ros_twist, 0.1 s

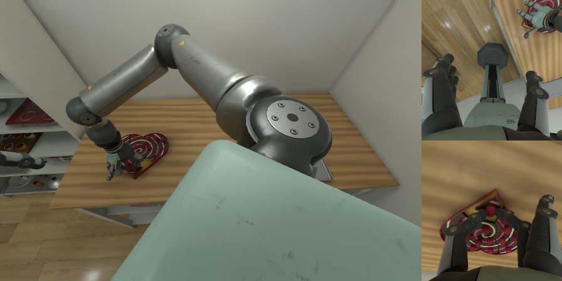R 521 -161 859, 0 1 -100, 63 77 1, 13, tips 0 -18 145, 23 89 140, 0 13 146, -23 87 140. L 408 49 1225, 0 0 -100, 0 -100 0, 126, tips 0 76 145, 23 -74 147, 0 -74 147, -23 -74 147. Base. Head -60 54. Camera 92 -63 1464, 29 -50 -81, -87 -50 0

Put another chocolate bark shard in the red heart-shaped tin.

right_twist: {linear: {x: 0.001, y: -0.002, z: -0.007}, angular: {x: 0.00, y: 0.00, z: 0.00}}
right_gripper: {position: 0.000}
right_thumb: {thumb_x: 0.000, thumb_y: 0.000, thumb_z: 0.000}
right_index: {index_x: 0.000, index_y: 0.000, index_z: 0.000}
right_middle: {middle_x: 0.000, middle_y: 0.000, middle_z: 0.000}
right_ring: {ring_x: 0.000, ring_y: 0.000, ring_z: 0.000}
left_twist: {linear: {x: 0.000, y: 0.000, z: 0.000}, angular: {x: 0.00, y: 0.00, z: 0.00}}
left_gripper: {position: 0.126}
left_thumb: {thumb_x: 0.000, thumb_y: 0.000, thumb_z: 0.000}
left_index: {index_x: 0.000, index_y: 0.000, index_z: 0.000}
left_middle: {middle_x: 0.000, middle_y: 0.000, middle_z: 0.000}
left_ring: {ring_x: 0.000, ring_y: 0.000, ring_z: 0.000}
cmd_vel: {linear: {x: 0.000, y: 0.000}, angular: {z: 0.00}}
head: {pan: 0.00, tilt: 0.00}
